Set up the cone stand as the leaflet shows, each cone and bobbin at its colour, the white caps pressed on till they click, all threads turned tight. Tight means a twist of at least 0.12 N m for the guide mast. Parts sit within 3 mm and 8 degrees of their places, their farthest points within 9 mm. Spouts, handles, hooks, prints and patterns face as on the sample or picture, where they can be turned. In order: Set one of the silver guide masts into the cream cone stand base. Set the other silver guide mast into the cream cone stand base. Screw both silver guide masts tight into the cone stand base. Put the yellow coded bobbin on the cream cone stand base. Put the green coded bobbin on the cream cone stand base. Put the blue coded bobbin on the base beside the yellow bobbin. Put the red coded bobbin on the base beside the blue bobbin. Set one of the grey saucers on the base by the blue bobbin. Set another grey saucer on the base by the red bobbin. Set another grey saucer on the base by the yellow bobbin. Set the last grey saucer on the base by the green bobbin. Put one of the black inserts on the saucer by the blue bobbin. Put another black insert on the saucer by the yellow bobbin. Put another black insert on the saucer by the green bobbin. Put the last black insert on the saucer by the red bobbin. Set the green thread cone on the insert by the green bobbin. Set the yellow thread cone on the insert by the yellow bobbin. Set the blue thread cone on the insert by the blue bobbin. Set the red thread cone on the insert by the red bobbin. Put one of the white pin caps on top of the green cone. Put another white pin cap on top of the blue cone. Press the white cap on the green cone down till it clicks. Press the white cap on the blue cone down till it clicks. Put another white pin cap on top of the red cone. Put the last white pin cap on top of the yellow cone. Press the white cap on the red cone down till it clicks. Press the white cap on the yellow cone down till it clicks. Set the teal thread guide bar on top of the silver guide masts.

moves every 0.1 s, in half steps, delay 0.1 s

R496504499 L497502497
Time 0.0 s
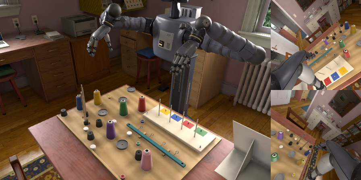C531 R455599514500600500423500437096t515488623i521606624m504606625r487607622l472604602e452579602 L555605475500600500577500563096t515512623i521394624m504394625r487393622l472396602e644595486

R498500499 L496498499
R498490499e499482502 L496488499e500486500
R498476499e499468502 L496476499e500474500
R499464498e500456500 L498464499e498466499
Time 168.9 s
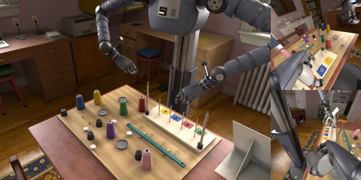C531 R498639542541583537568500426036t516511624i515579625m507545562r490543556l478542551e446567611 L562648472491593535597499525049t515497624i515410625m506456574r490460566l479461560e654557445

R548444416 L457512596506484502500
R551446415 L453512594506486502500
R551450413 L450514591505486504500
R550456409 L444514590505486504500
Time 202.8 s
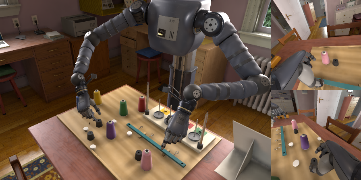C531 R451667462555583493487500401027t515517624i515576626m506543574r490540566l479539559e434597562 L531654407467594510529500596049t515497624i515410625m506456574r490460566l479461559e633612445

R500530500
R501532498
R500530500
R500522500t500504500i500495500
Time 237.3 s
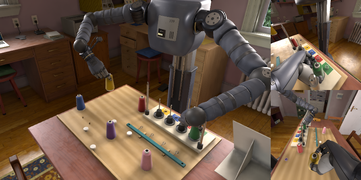C531 R465629503546587521542500409020t515523624i516570625m506545563r490542556l478541551e430575591 L570658434545587520539501408033t515486624i515421626m507457574r490460566l479461560e624595427

R579424467501478498500e484488435
R582430464501478498500e484482420
R586438463500476500500
R593446461500478500500
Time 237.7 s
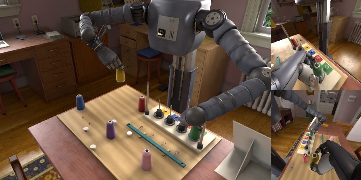C531 R482612496541587528556500417020t515523624i516570625m506545563r490542556l478541551e427572577 L570658434545587520539501408033t515486624i515421626m507457574r490460566l479461560e624595427

R597454460500478500500
R600464459501478498500
R603474456501478498500e519488380
R605484456498478499500
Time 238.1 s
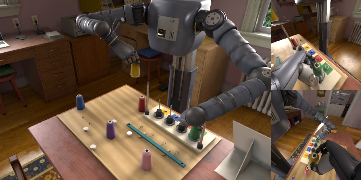C531 R502602488536587535570501428020t515523624i516570625m506545563r490542556l478541551e427571554 L570658434545587520539501408033t515486624i515421626m507457574r490460566l479461560e624595427

R605494456498478499500
R597512460500480500500
R584530464500482500500
R555558477498482499500e538528444
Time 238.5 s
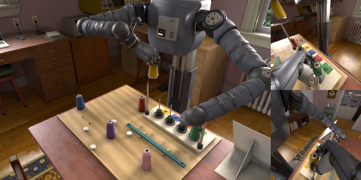C531 R524600479529586541581501441020t515523624i516570625m506545563r490542556l478541551e436571529 L570658434545587520539501408033t515486624i515421626m507457574r490460566l479461560e624595427

R528582490499482498500e528538471
R507596498499486498500
R500596500498490499500
R499576502500494500500
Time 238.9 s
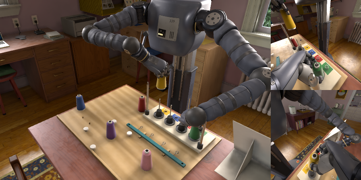C531 R532616476524586544587500451020t515523624i516570625m506545563r490542556l478541551e443579521 L570658434545587520539501408033t515486624i515421626m507457574r490460566l479461560e624595427

R500550500
R500524500
hold
R499502502
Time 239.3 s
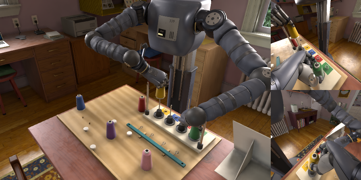C531 R532627476523586545589500454020t515523624i516570625m506545563r490542556l478541551e445586521 L570658434545587520539501408033t515486624i515421626m507457574r490460566l479461560e624595427

Rt503515497r500501499
R500504500
R500512500
R500526500
